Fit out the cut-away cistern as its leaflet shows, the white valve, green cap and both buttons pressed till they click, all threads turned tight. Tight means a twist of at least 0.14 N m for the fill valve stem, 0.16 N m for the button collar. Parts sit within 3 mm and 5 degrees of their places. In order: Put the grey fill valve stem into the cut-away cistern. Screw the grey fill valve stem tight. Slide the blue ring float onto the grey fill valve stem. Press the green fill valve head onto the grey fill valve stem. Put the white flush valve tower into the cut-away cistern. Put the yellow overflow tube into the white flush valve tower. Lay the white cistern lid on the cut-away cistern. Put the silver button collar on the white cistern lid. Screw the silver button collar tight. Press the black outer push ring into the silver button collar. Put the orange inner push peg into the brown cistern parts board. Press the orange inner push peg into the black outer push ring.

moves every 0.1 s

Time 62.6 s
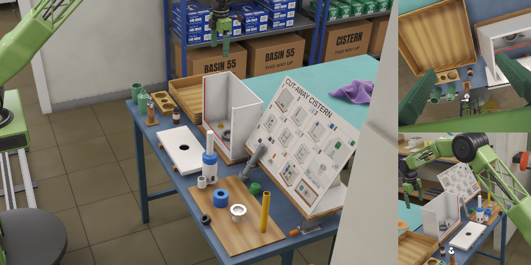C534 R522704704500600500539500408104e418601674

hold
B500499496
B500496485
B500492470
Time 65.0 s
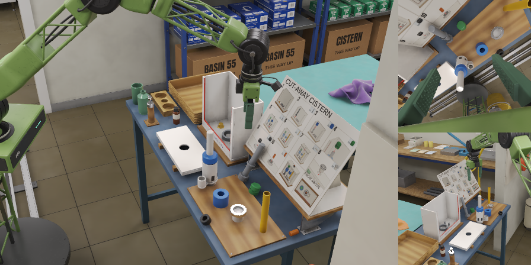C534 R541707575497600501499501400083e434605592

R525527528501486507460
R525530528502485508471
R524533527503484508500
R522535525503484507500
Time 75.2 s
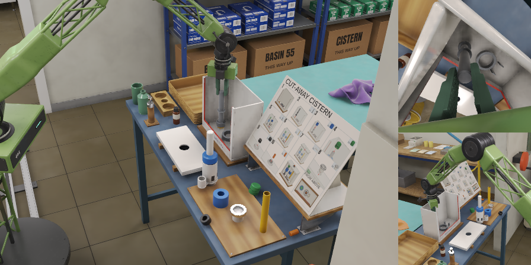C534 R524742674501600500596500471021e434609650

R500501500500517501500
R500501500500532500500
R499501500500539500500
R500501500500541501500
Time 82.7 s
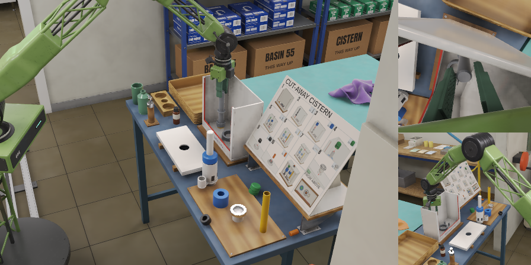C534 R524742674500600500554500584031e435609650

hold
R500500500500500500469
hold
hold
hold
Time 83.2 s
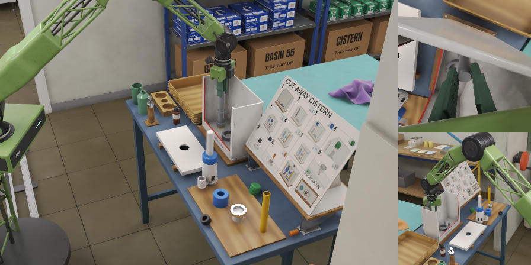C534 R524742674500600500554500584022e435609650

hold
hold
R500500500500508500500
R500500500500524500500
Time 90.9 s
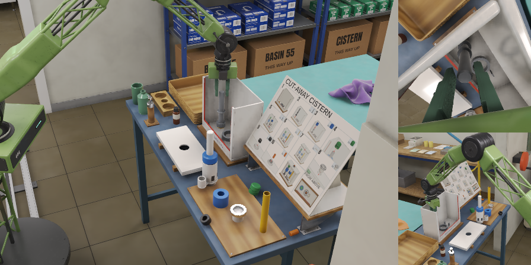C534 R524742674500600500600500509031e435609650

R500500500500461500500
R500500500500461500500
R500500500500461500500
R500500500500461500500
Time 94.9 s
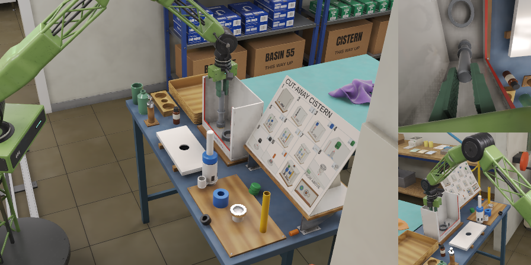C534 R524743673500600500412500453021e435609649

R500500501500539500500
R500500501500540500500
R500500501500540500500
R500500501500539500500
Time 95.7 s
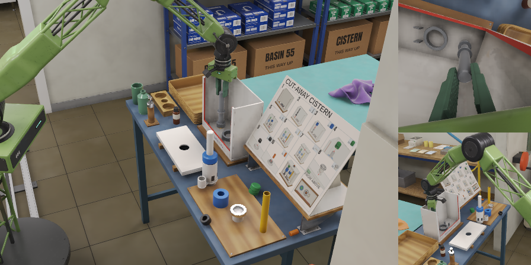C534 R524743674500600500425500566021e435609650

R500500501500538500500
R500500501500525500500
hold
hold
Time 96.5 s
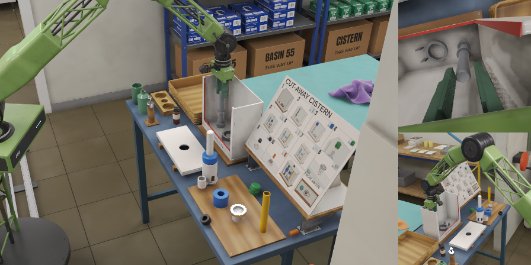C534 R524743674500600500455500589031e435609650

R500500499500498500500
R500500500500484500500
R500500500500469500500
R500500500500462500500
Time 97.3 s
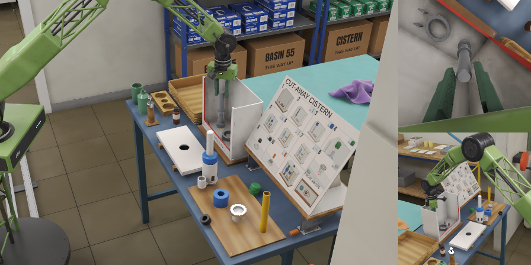C534 R524743674500600500403500525031e435609650

R500500500500461500500
R500500500500461500500
R500500500500461500500
R500500500500461500500
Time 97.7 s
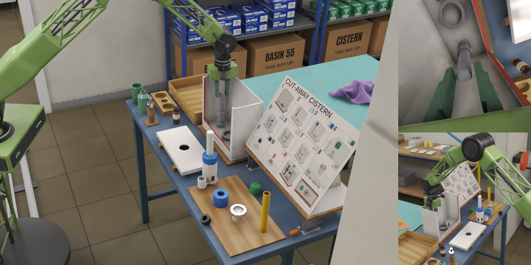C534 R524743674500600500406500465031e435609650

R500500500500461500500
R500500500500461500500
R500500500500461500500
R500500500500461500500
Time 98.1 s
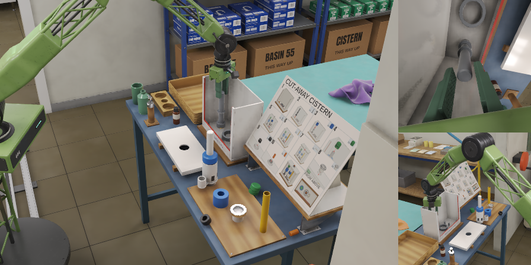C534 R524743674500600500443501418031e435609650

R500500500500460500500
R500500500499460500500
R500500500499461500500
R500500500500461500500
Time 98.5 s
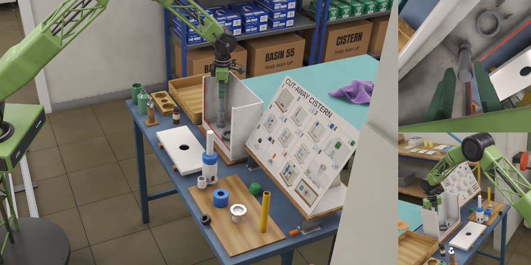C534 R524743674500600500500500400031e435609650

R500500499500461500500
R500500500500461500500
R500500501500461500500
R500500500500461500500
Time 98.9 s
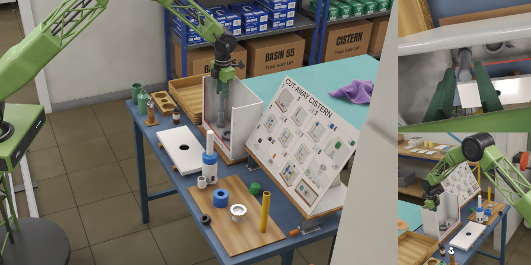C534 R524743674500600500557500418031e435609650

R500500500500461500500
R500500500500461500500
R500500500500460500500
R500500500500460500500
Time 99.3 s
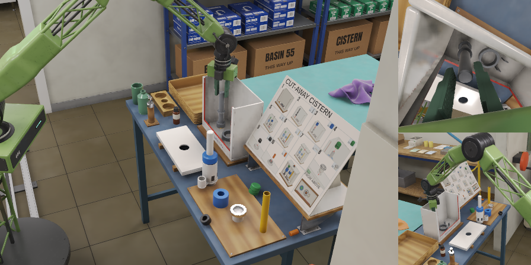C534 R524743674500600500594500465031e435609649

R500500500499461500500
R500500500499461500500
R500500500500461500500
R500500500500461500500
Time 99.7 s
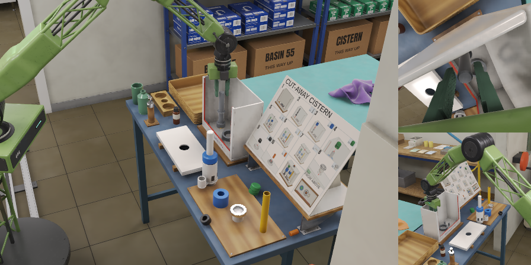C534 R524743674500600500597500524031e435609650

R500500500500461500500
R500500500500461500500
R500500499500461500500
R500500500500468500500
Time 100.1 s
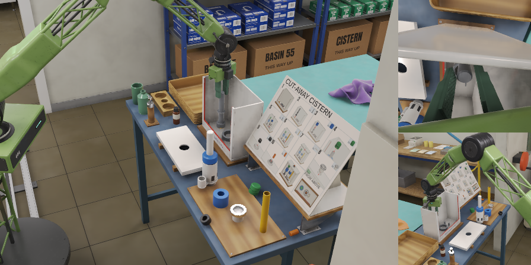C534 R524743674500600500566500575031e435609650

R500500500500484500500
hold
hold
R500500500500500500483
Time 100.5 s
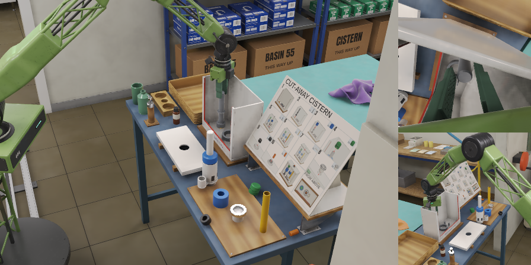C534 R524743674500600500555500584031e435609650

hold
hold
hold
hold
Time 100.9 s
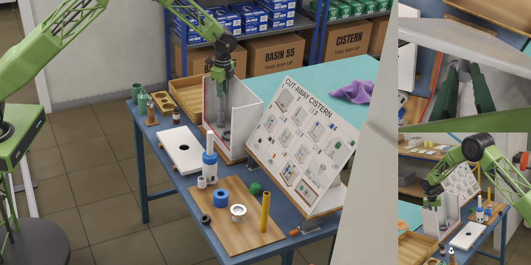C534 R524743674500600500555500584021e435609650

hold
R500500500500508500500
R500500500500524500504
R500500500500535500500
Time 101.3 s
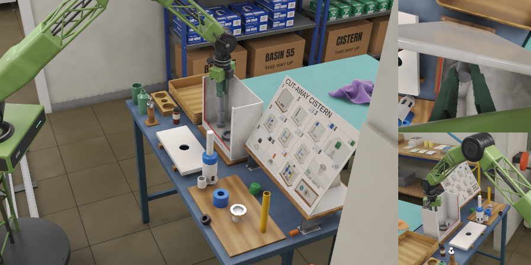C534 R524743674500600500568500573021e435609650

R500500500500539500500
R500500500500540500500
R500500500500540500500
R500500500500540500500
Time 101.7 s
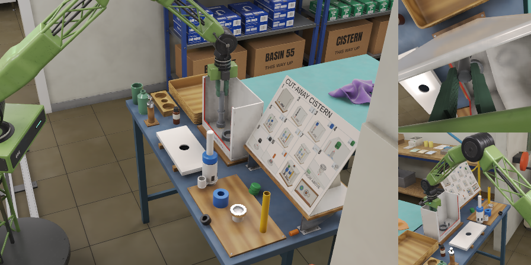C534 R524743674500600500598500521021e435610650

R500500500500539500500
R500500500500539500500
R500500500500540500500
R500500500500540500500
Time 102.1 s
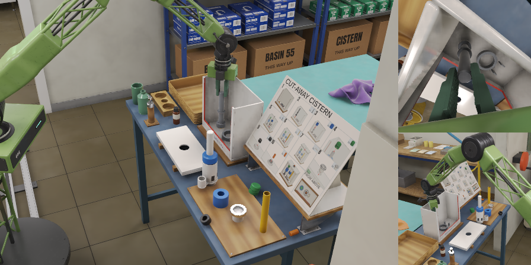C534 R524743674500600500592500462021e435610650

R500500500500540500500
R500500500500540500500
R500500500500539500500
R500500500500539500500
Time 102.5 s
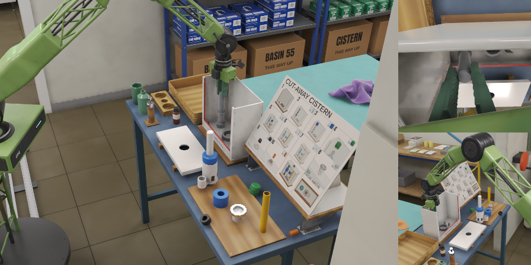C534 R524743674500600500554500416021e435610650

R500500500500540500500
R499500500500540500500
R499500500500540500500
R500500500500540500500
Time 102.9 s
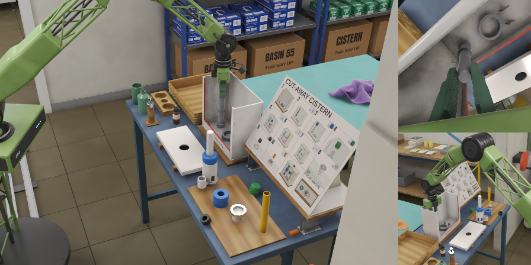C534 R524743674500600500495500400021e435610650

R500500500500539500500
R499500501500539500500
R499500501500540500500
R500500501500540500500
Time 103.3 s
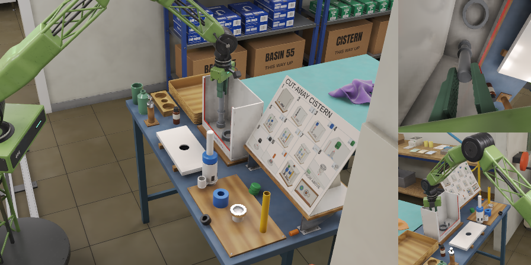C534 R524743674500600500439500421021e435610650

R500500500500540500500
R500500501500540500500
R500500501500539500500
R500500501500539500500
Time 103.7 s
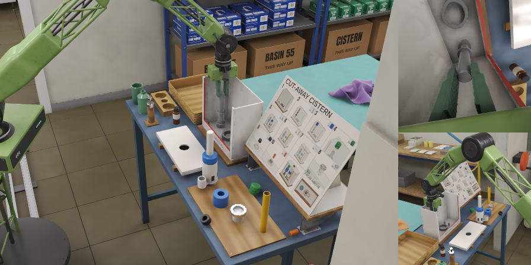C534 R524743673500600500405500470021e435610649

R500500501500539500500
R500500501500535500500
R500500501500529500500
R500500501500526500500
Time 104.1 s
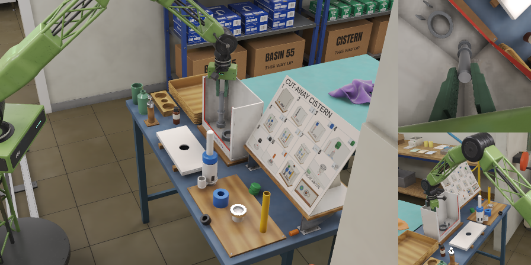C534 R524743673500600500402500522021e435610649

R500500501500525500500
R500500501500526500500
R500500500500525500500
R500500500500517500500
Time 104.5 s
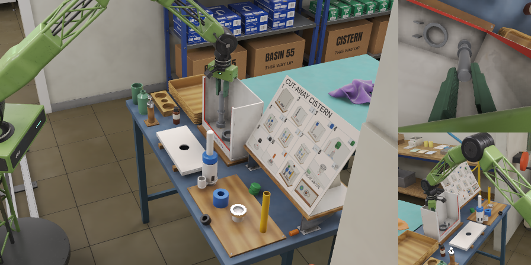C534 R524743674500600500415500553022e435610650

hold
hold
R499500500500501500500
hold
R499500500500505500492
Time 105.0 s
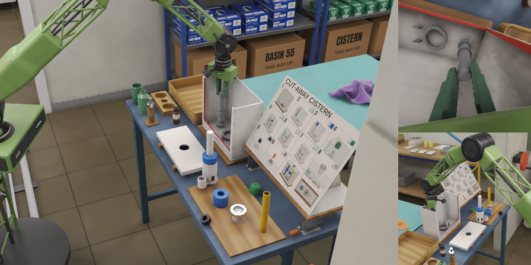C534 R524743674500600500421500561021e435610650

R499500500500513500500
R499500500500521500500
R499500500500524500500
R500500500500520500500
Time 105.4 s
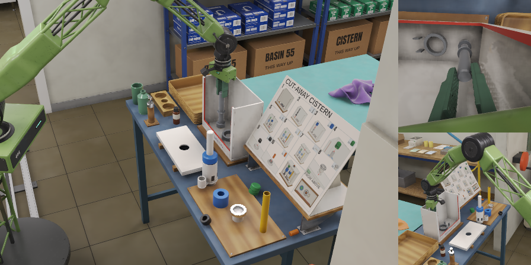C534 R524743674501600500435500576022e435609650

R500500500500511501500
hold
R499500500500502500500
hold
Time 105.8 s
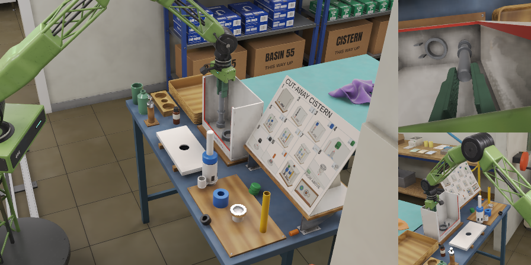C534 R524743674500600500446500584021e435610650

hold
R500500500500500500500
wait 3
R500500500500500500510
hold
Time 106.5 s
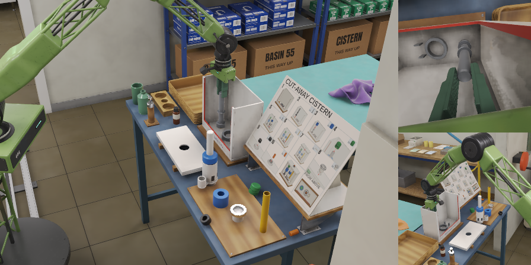C534 R524743674500600500446500584024e435610650

hold
hold
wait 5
R500500499500501500500
hold
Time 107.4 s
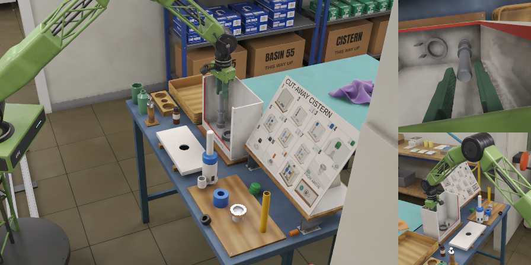C534 R524743674500600500447500585031e435610650

hold
hold
R500487500
R499473498500499500540
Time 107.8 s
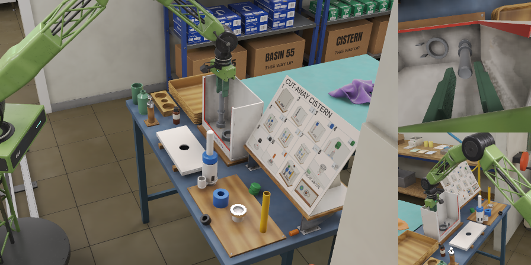C534 R524739673500600500447500585031e434609649

R498465485500495499540
R499465470499489499540
R498469455499481498531
R498475445498474497500
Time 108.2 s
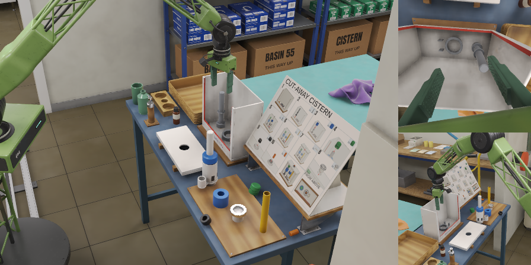C534 R523725658503600499429503571078e427599641

R498480440497471497500
R497484439497471497500
R497486438497471497500
R498488437496472497500
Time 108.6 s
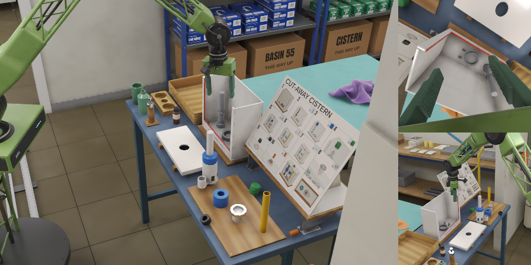C534 R521718631509600497406509533078e421591626

R498492437495472497500
R497494437495471497500
R497495437495471498500
R497497437494472498500
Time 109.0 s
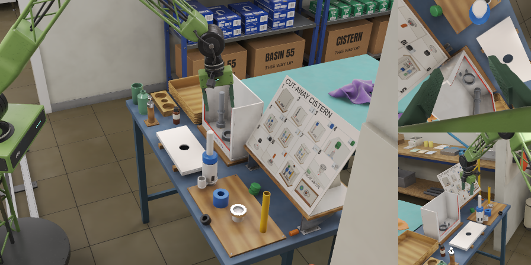C534 R519715606514599495401514494078e416587612

R497503437494472498500
R498507437494472498500
R498514439493472498500
R497523443492472498500
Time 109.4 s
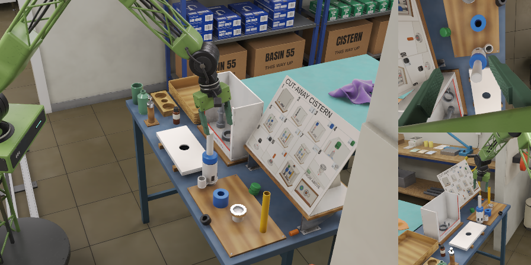C534 R517720575520598493416513447078e415587598

R498535452492472498500
R499547462492472498500
R500555475491472498500
R501559485491473498500
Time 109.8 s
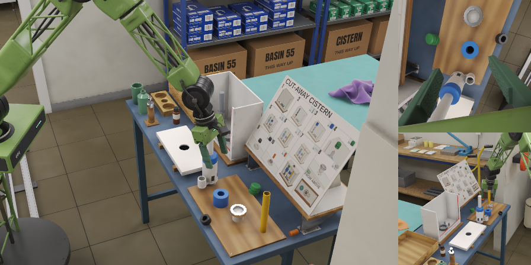C534 R517741560526596491447506416078e422595587

R501556494492477499500
R500550498494483499500
R500537500497491499500
R500526500499497500500
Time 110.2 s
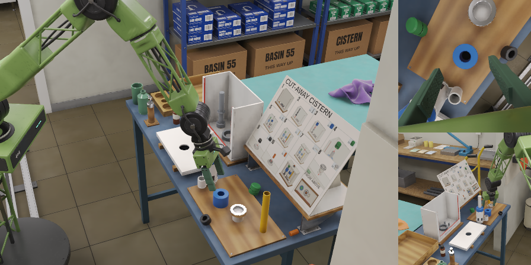C534 R517761559529595490466500406078e432606583

R500513500
hold
hold
hold
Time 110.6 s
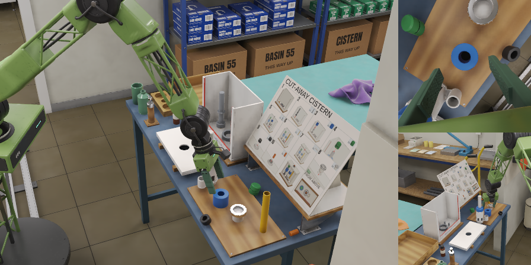C534 R517763559529595490466500406078e434608582

R502508499
R505515498
R507520497499500500500
R507520497
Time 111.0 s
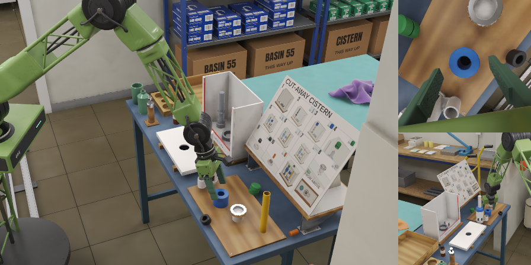C534 R519769558529595489466500406078e438613581

R506517498
R504514499
R502506499
hold
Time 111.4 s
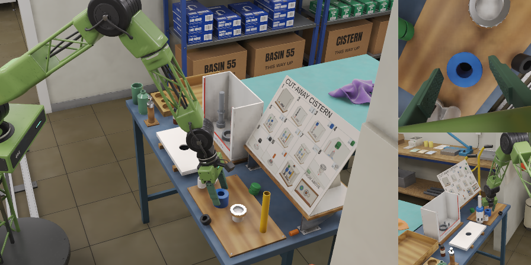C534 R521774558529595489466499406078e441617581

R500500500
R500500500500500500460
R500500500500500500460
R500500500500500500460
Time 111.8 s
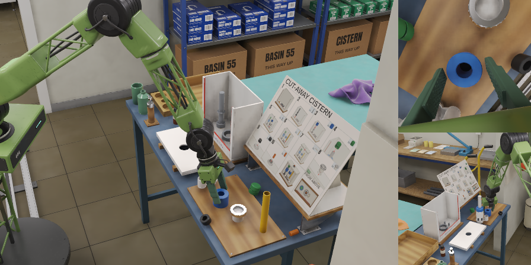C534 R520774558529595489466499406059e441617580

R500500500500500500460
R500500500500500500460
R500500500500500500490
R500500500500500500490
R500500500500500500490
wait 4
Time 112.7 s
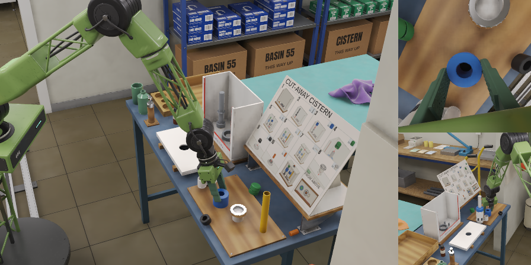C534 R520774558529595489466499406051e441617580

R499487500
R495473501500499500500
R481463504500494501500
R468462508500489503500
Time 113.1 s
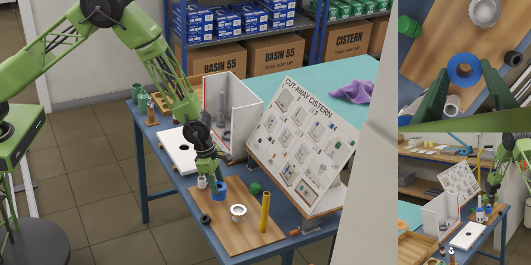C534 R519767558529595489468499405051e435609582

R458461514500485503500
R453463521500482504500
R453467529500480504500
R457469536500480504500
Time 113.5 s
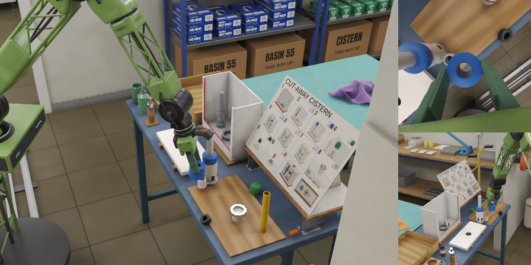C534 R498748568527596497496498400051e418592586

R464471544500480504500
R472472552501480503500
R482475557501480503500
R491477560501479502500
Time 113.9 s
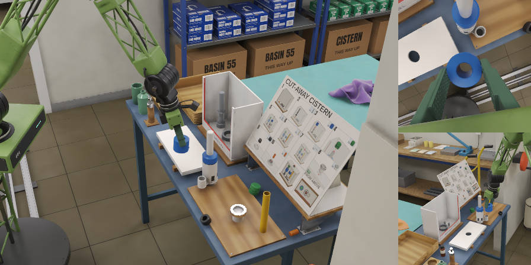C534 R486736590523597504526498403051e406580598

R501481563501479502500
R508483563502480501500
R514485563502480500500
R519486562502479500500
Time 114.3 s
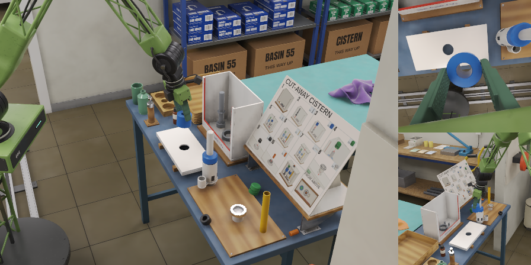C534 R489728617519598512554500416051e403577612

R524489561502480500500
R527491559503480499500
R529492558503480498500
R532494557503480498500
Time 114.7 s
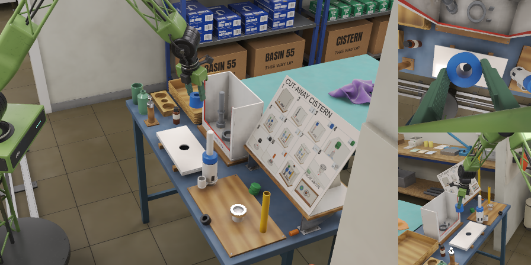C534 R501723643515597520577501436051e409582623

R535497556503480498500
R535499554503481497500
R534501549503484497500
R531504541503488498500
